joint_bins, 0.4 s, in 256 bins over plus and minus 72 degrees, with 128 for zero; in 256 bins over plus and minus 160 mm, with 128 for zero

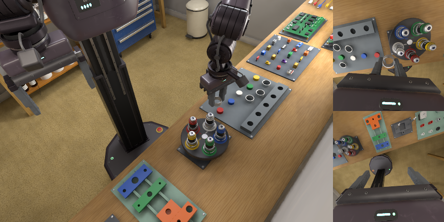R joints -29 136 50 123 -75 38 159, 394 -205 1258, 0 0 -100, 0 -100 0, 110. L joints 82 49 -100 106 -76 -10 144, 431 204 993, 0 0 -100, -5 -100 0, 33. Torso joints 883. Base. Camera 813 -184 1581, -58 29 -76, 55 83 -10

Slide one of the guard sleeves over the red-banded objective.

128 128 128 128 128 129 128 255 134 107 121 127 130 131 148 0 126 128 128 128
